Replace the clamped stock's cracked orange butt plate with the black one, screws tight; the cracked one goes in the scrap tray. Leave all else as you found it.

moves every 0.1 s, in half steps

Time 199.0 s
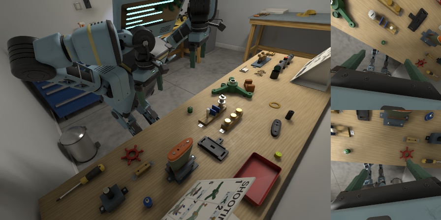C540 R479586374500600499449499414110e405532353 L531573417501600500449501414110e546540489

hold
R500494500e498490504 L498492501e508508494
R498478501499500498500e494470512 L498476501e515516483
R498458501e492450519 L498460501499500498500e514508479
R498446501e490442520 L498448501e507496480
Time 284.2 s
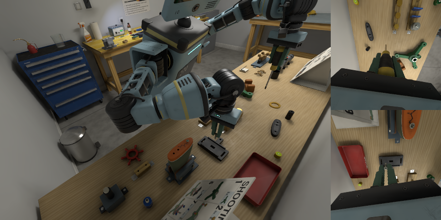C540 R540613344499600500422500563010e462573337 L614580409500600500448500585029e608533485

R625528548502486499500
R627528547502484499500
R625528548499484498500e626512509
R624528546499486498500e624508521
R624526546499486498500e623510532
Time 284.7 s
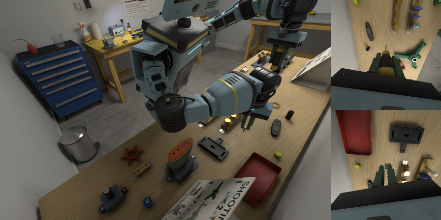C540 R574621356499600500415499552010e497577338 L614580409500600500448500585029e608533485

R625528548499484498500e620510541
R624530546499484498500
R623534545500486500500
R619542543502486499500
R614556541500486497500
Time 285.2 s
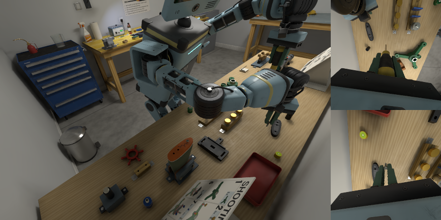C540 R607630368499600501408499540010e529580354 L614580409500600500448500585029e608533485

R605562538499486498500
R582550528499490498500
R553534517499494498500
R526518505
hold
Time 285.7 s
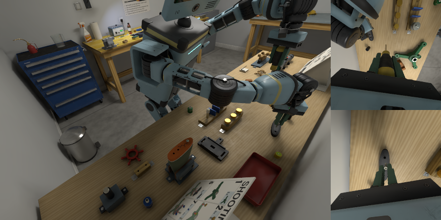C540 R623640374499600500406499534010e546584372 L614580409500600500448500585029e608533485

hold
hold
R502500499499500498500
hold
hold
hold
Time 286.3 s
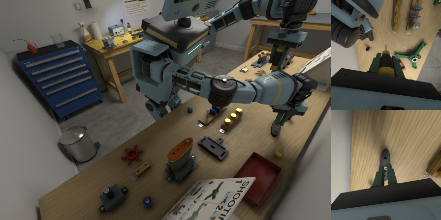C540 R623640374500600500406500534010e546584372 L614580409500600500448500585029e608533485

R496504495
R494510489
R495512486
R495510486
R497508492
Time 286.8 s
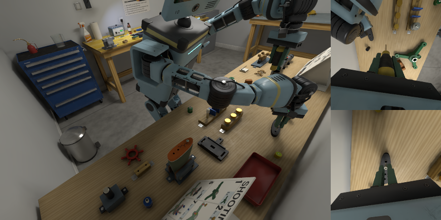C540 R622642371500600500406500534010e545585371 L614580409500600500448500585029e608533485

R499508498
R500508500
R500510500
R500514500
R500516500
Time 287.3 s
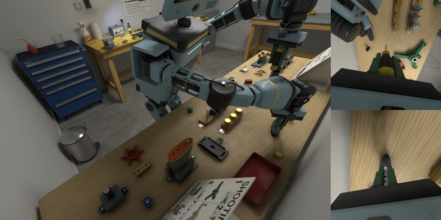C540 R621645371500600500406500534010e545586371 L614580409500600500448500585029e608533485

R500514500
R500508500e499498498
Re500494497
R500500500
hold
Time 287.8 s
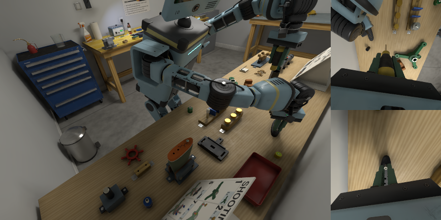C540 R621647371500600500406500534010e545587371 L614580409500600500448500585029e608533485

hold
R500500500502500499518
hold
hold
hold
R500494500
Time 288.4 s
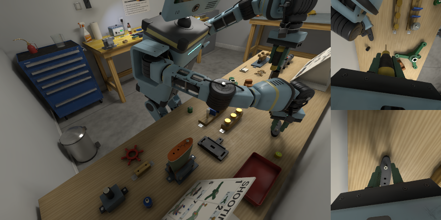C540 R621647371500600500406500534028e545587371 L614580409500600500448500585029e608533485

R500486500
R493474498
R481464495500502500500
R456454486500506500500
R426446476500510500500
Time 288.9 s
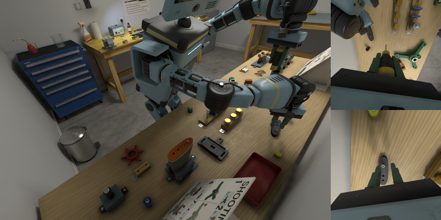C540 R617639370501600500406501535028e540584364 L614580409500600500448500585029e608533485

R401444470501514502500
R383452466501516502500e398482417
R374462463501516502500e386484424
R370466462501518502500e382488435
R370466462501518502500e379488447
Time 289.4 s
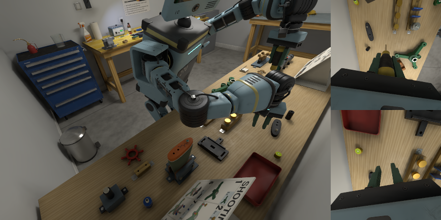C540 R586627361501600500412501548028e512580343 L614580409500600500448500585029e608533485

R368468460501518502500e377486458
R370466462501518502500
R370468462501518502500
R370468462501518502500
R370466462500518503500
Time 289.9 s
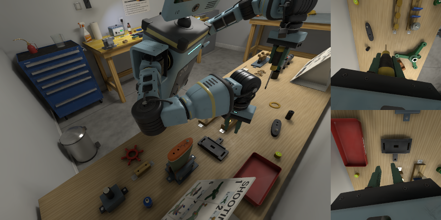C540 R552618351501600500421501562028e477576336 L614580409500600500448500585029e608533485

R370466462500518503500
R370466462501518502500
R372472462501516502500
R379484464501516502500
R401498470501514502500
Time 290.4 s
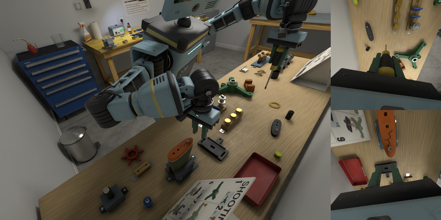C540 R518611342501600500432501573028e443571344 L614580409500600500448500585029e608533485

R440512481501508502500
R474520492
R493518498
R499514498
R500510500
